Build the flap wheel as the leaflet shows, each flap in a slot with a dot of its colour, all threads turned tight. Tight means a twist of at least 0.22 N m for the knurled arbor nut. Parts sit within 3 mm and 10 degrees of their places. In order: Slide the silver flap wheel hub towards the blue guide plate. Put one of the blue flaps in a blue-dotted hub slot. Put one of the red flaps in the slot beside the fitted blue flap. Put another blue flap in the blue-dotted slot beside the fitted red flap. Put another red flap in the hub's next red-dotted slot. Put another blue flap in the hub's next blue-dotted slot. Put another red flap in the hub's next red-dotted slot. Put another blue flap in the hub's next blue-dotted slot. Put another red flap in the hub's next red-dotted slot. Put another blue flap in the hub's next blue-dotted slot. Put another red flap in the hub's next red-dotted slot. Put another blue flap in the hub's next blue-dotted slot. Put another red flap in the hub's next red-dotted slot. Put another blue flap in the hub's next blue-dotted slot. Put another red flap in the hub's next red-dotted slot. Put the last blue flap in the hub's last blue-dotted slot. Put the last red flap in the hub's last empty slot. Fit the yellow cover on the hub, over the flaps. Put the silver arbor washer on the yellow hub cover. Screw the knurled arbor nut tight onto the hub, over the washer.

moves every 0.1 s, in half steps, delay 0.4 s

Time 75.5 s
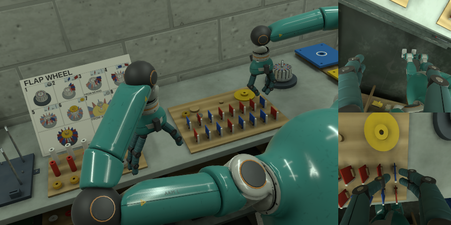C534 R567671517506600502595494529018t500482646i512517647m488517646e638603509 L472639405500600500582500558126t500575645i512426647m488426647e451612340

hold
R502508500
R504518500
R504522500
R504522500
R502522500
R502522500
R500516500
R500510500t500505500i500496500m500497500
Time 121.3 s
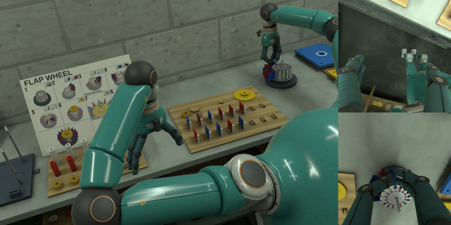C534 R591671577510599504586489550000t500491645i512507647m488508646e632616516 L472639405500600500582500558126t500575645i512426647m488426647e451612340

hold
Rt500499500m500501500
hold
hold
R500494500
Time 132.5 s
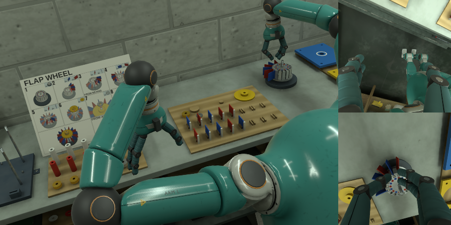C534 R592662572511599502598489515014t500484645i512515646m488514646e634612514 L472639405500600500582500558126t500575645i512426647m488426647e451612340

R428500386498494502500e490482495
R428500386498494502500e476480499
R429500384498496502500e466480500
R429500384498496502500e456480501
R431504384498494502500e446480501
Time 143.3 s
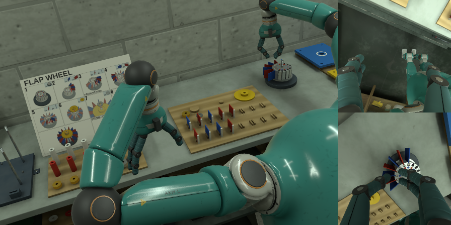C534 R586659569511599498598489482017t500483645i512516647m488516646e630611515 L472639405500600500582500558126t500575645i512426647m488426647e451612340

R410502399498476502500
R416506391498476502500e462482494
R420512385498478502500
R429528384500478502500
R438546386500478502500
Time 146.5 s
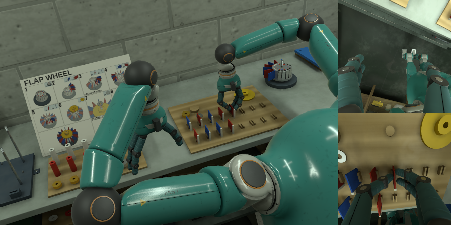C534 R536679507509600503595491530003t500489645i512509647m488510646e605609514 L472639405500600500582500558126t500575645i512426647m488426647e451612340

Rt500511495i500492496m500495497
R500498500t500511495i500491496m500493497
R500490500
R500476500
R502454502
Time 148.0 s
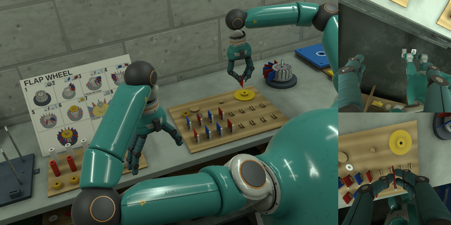C534 R551652521509600501599491512000t500491645i512506646m488507646e619601512 L472639405500600500582500558126t500575645i512426647m488426647e451612340

R601502594500536498500
R601514594502536498500e522512499
R601530592502536498500
R595544588502534498500
R585556581502532498500
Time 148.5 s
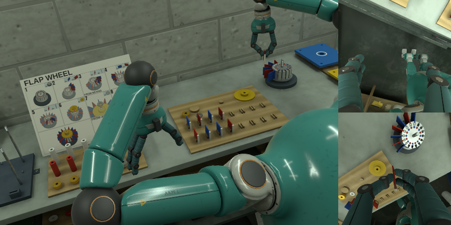C534 R578643546509600497597491478000t500491645i512506646m488507646e635603510 L472639405500600500582500558126t500575645i512426647m488426647e451612340

R563562560502524498500
R538558538502514498500
R517540519
R504524506
hold
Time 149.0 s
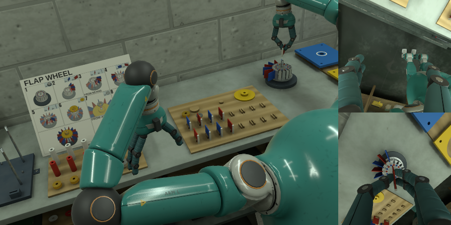C534 R603652570508600494584490447000t500491645i512506646m488507646e638609512 L472639405500600500582500558126t500575645i512426647m488426647e451612340

hold
hold
hold
hold
R500502500
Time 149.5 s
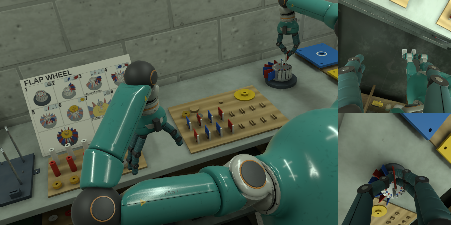C534 R608661576508599494581490442000t500491645i512506646m488507646e638613513 L472639405500600500582500558126t500575645i512426647m488426647e451612340

hold
R500500500
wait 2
R498502500500506500500
R498504498498512500500
R498506498
R498504500500504500500
R500506500
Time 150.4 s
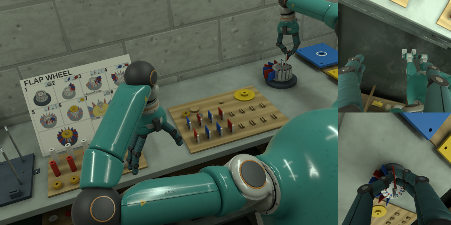C534 R608661576508600495581490442000t500491645i512506646m488507646e638613513 L472639405500600500582500558126t500575645i512426647m488426647e451612340

R500508500
R500510500
R500510500
hold
R500502500
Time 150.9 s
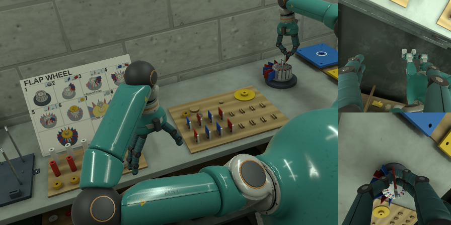C534 R608662575508599494577490437000t500491645i512506646m488507646e638613513 L472639405500600500582500558126t500575645i512426647m488426647e451612340

hold
hold
R500512500
R500522500
R500524500
R500522500
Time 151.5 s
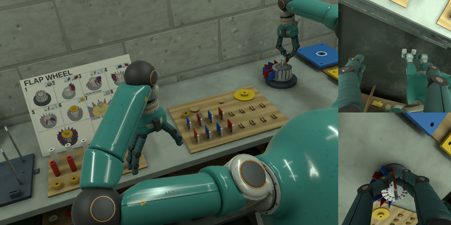C534 R608664575508599494577490437000t500491645i512506646m488507646e639614513 L472639405500600500582500558126t500575645i512426647m488426647e451612340

R500516500
R500512500t500507497i500493497m500495498
Rt500502499i500498499m500498499
Rt500499500i500501500m500501500
Rt500498500i500502500m500502500
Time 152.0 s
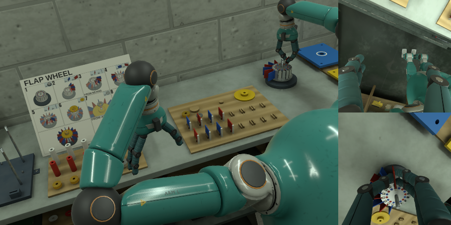C534 R608669575508599493577490437000t500491645i512506646m488507646e640615514 L472639405500600500582500558126t500575645i512426647m488426647e451612340

Rt500498500i500503500m500503500
Rt500498500
Ri500502500m500501500
Ri500503500m500501500
hold
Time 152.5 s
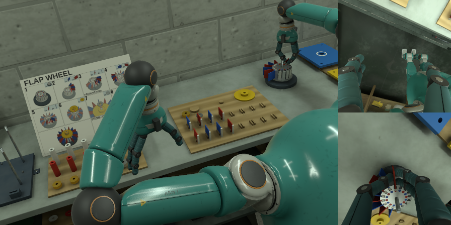C534 R608671575508599493577490437002t500490645i512508647m488509646e640616514 L472639405500600500582500558126t500575645i512426647m488426647e451612340

Rm500501500
Rt500499500
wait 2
R500494500
R498486500
R490472493500496500500
R477458481500492500500t500495500i500505500m500505500e496476494
R450452461500486500500
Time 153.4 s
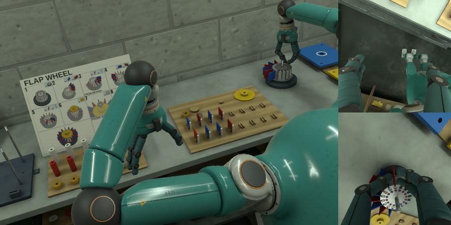C534 R608671575508599493577490437008t500487645i512512647m488511646e640616514 L472639405500600500582500558126t500575645i512426647m488426647e451612340

R425456442500478500500
R408470429500472500500
R398482422500470500500m500501500
R395492418498470500500
R395498418498470500500e462484504
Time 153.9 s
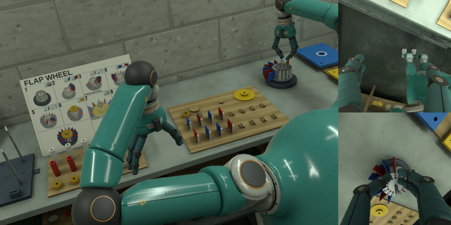C534 R602662571508600494581490442014t500483645i512515647m488514646e639612512 L472639405500600500582500558126t500575645i512426647m488426647e451612340

R395500418498468502500e454480503
R395500418500468502500e446482503
R397500418500470502500e438484502
R395500418498470502500
R395500416498468502500
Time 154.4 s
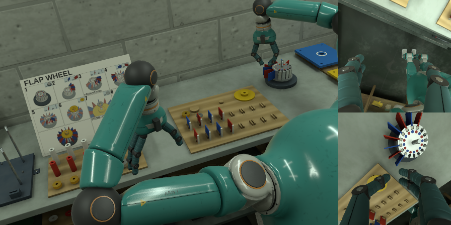C534 R576658550510599497594489466018t500482645i512517647m488517646e634607512 L472639405500600500582500558126t500575645i512426647m488426647e451612340

R397502416500468500500
R397508418500470500500
R397518418500470502500e407498485
R400534420498470502500e407504481
R408546429500472502500
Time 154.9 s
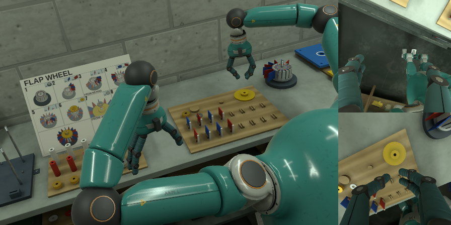C534 R548658527510599500599490495018t500482645i512517647m488517646e616603513 L472639405500600500582500558126t500575645i512426647m488426647e451612340

R431552446500480502500
R456550463500486502500
R479536483
R492520496500498500500
R500510500
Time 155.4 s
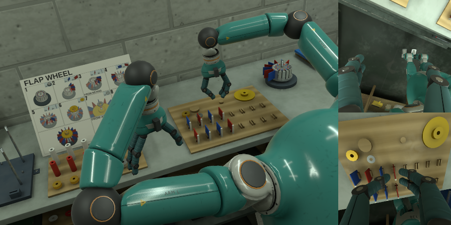C534 R521665505510599503597490523018t500482645i512517647m488517646e590604509 L472639405500600500582500558126t500575645i512426647m488426647e451612340

hold
hold
hold
hold
hold
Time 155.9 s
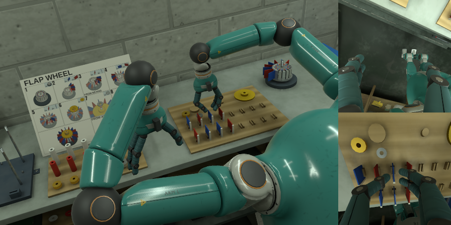C534 R515673500510599503595490529018t500482645i512517647m488517646e584608508 L472639405500600500582500558126t500575645i512426647m488426647e451612340

hold
R500510502
R500522502
R500526502
R498522500
R498516500
R500510500t500504500i500496500m500497500
Ri500495500m500496500
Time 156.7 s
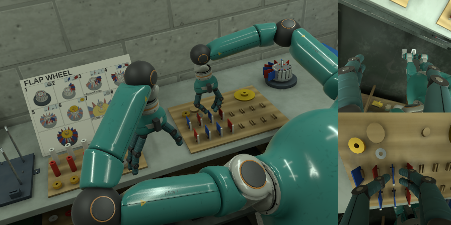C534 R515675501510599503595490529018t500482645i512517647m488517646e584609508 L472639405500600500582500558126t500575645i512426647m488426647e451612340

Rt500504500i500495500m500496500
R500500500t500504500i500495500m500496500
Rt500504500i500495500m500496500
Rt500504500i500495500m500496500
Rt500504500i500495500m500496500
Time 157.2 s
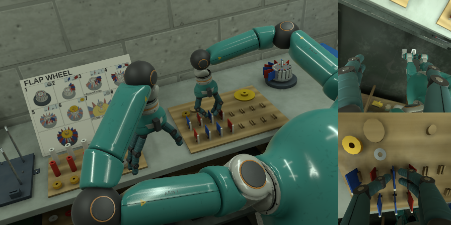C534 R515679501510599503595490529013t500485645i512514647m488515646e583611509 L472639405500600500582500558126t500575645i512426647m488426647e451612340

Rt500504500i500495500m500496500
Rt500499500i500499499m500496500
Rt500501500i500498499m500499500
Rt500506498i500495498m500498499
Rt500511495i500492497m500496497
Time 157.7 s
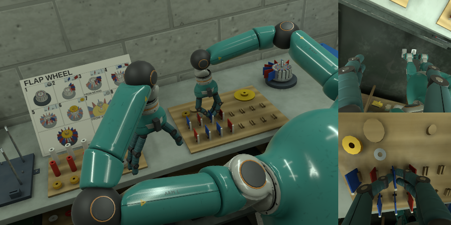C534 R515679501509600503595490529002t500490645i512508647m488509646e583611509 L472639405500600500582500558126t500575645i512426647m488426647e451612340

Rt500512494i500491496m500493496
R500492500i500491496m500493497
R500480500t500510495i500490496
R502458500
R506442502500502500500m500492497
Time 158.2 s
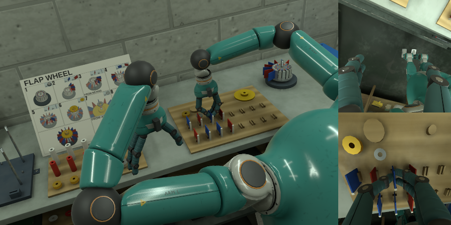C534 R515679501509600503595490529000t500491646i512507647m488508646e583611509 L472639405500600500582500558126t500575645i512426647m488426647e451612340

R522432507500506500500
R545430515500514500500e546460501
R578430529500526500500e580458509
R606436540498534500500e605468514
R619454549498538500500e617482515
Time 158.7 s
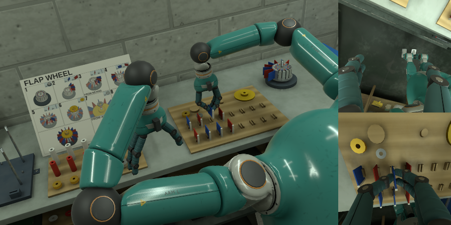C534 R515671501509600503595490529000t500492645i512506647m488508646e584608508 L472639405500600500582500558126t500575645i512426647m488426647e451612340

R623476555500542498500e618496511
R621488561500542498500e614504505
R618498567498542498500
R614500571500542498500
R612502575500542498500
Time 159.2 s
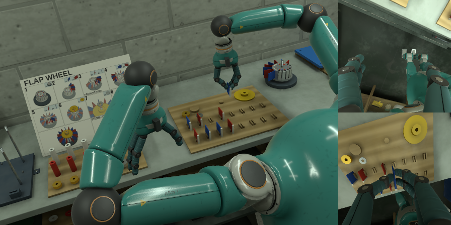C534 R538654509509600500599491504000t500492645i512506647m488507646e607599510 L472639405500600500582500558126t500575645i512426647m488426647e451612340

R610500578500542498500
R607500582500542498500e565518486
R603500586500542498500e549514487
R599500590500542500500e535514492
R597502596500542498500e518512497
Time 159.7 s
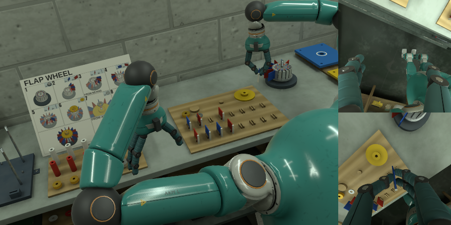C534 R569653528509600497593491465000t500492645i512506647m488507646e636603510 L472639405500600500582500558126t500575645i512426647m488426647e451612340

R593504597502540498500e504510502
R583510593502536498500e489510509
R571518582502532498500e479510515
R547530559502524498500
R524538535502512498500
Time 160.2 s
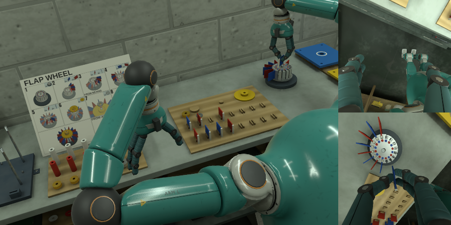C534 R597653552507599492572490431000t500492645i512506647m488507646e648608508 L472639405500600500582500558126t500575645i512426647m488426647e451612340

R507530516502504500500
R500518504
hold
hold
hold
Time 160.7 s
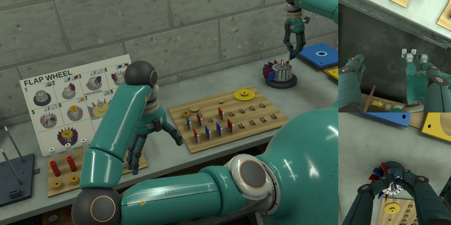C534 R613659571506599491552490415000t500492645i512506647m488507646e645611510 L472639405500600500582500558126t500575645i512426647m488426647e451612340

hold
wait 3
R498502500498508496500
R496504500498512494500
R496506500498508496500
R498506500
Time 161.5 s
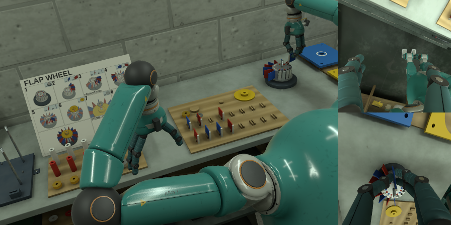C534 R613661571505600492552490415000t500492645i512506647m488507646e645612510 L472639405500600500582500558126t500575645i512426647m488426647e451612340

R500508500
R500508500
R500510500
R500510500
R500508500
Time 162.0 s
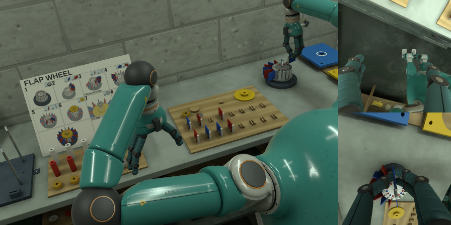C534 R612662571508599490547488412000t500492645i512506647m488507646e643612511 L472639405500600500582500558126t500575645i512426647m488426647e451612340

hold
R500500500
hold
hold
R500510500
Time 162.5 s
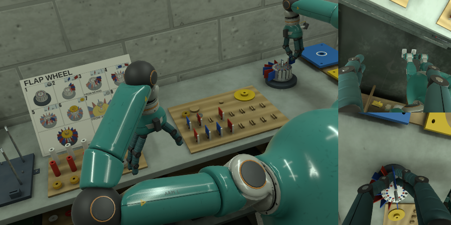C534 R612665571508599490547488412000t500492645i512506647m488507646e644613511 L472639405500600500582500558126t500575645i512426647m488426647e451612340

R500522500
R500526500
R500522500
R500516500
R500510500t500508497i500493497m500494498
R500506500t500503499i500498499m500498499
Rt500499500i500501500m500501500
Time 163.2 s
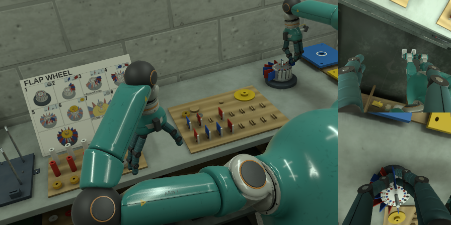C534 R612668571508599490547488412000t500492645i512506647m488507646e644614511 L472639405500600500582500558126t500575645i512426647m488426647e451612340

Rt500498500i500502500m500502500
Rt500497500i500503500m500503500
hold
Ri500503500
Ri500503500m500501500
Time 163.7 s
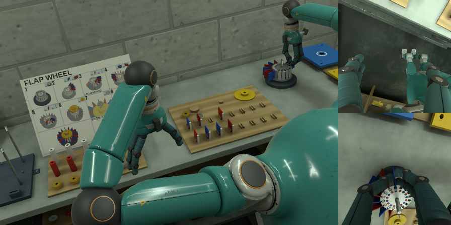C534 R612671571508599490547488412000t500490646i512507647m488508646e645615512 L472639405500600500582500558126t500575645i512426647m488426647e451612340

Rm500501500
hold
hold
R500494500t500499500
R498484498
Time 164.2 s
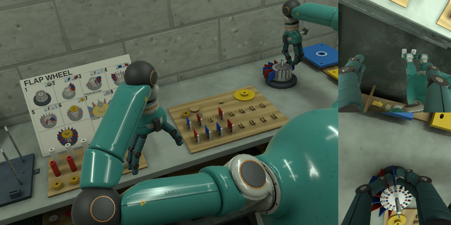C534 R612671571507599490547488412007t500488646i512511647m488511646e645615512 L472639405500600500582500558126t500575645i512426647m488426647e451612340

R488470491500496500500
R473456480500488500500t500496500i500504499m500504500
R444452459500476500500t500495500i500505499m500505500
R419456439500464502500e494472492
R402470426500456502500
R394484420500452500500
